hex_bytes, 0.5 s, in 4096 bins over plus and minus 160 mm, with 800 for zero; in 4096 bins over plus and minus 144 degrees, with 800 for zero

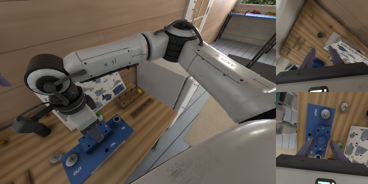R -165 371 156, 0 100 1, -74 -1 68, 68. L -454 224 226, 0 100 0, -1 0 100, 54. Base. Camera 1311, 0 72 70, 100 0 0

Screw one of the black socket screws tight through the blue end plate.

41CA6D728803802723779800800800800800800930800800800
